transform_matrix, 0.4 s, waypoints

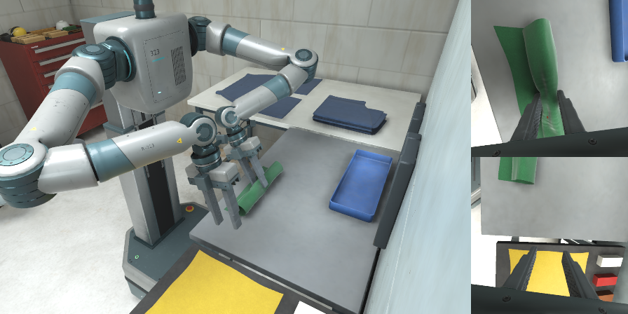R 558 -296 127, 27 0 -96, 96 0 27, 49. L 495 -13 30, 48 1 -88, 88 0 48, 31. Base. Camera 905 -759 707, -47 69 -55, 84 55 -3
right matrix: -0.002 0.964 0.265 0.558 1.000 0.001 0.002 -0.296 0.001 0.265 -0.964 0.127; gripper: 0.049
left matrix: -0.002 0.880 0.475 0.495 1.000 -0.003 0.010 -0.013 0.010 0.475 -0.880 0.030; gripper: 0.031
base: 0.000 0.000 0.000

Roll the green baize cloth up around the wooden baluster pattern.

right matrix: -0.002 0.962 0.273 0.559 1.000 0.003 -0.004 -0.296 -0.005 0.273 -0.962 0.127
left matrix: -0.002 0.708 0.706 0.487 1.000 0.004 -0.001 -0.015 -0.003 0.706 -0.708 0.030; gripper: 0.021
base: 0.000 -0.001 0.000
